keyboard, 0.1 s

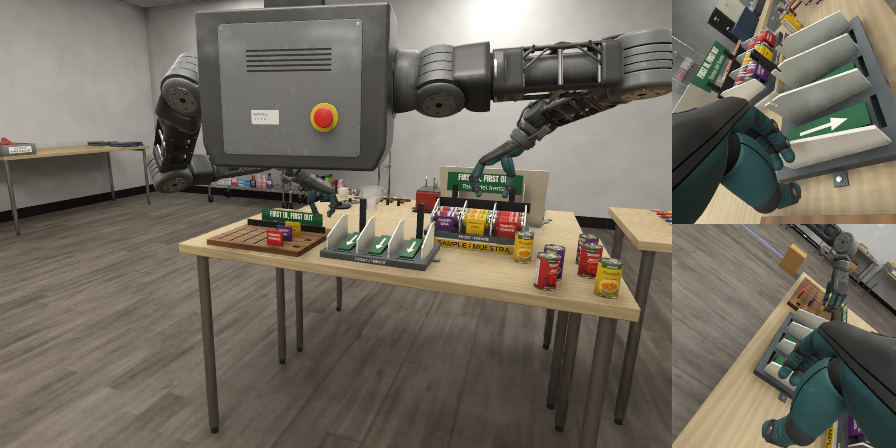R 407 194 1146, 0 100 0, -94 0 35, 49, tips 15 15 124, 21 79 126, 4 79 125, -13 79 122. L -40 314 1429, 8 96 26, -100 9 -3, 22, tips 15 -28 124, 24 -65 125, 6 -65 125, -10 -40 66. Base. Camera 431, 0 24 97, 100 0 0

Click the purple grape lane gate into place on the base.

L> a8 f1 w1 k1 q3
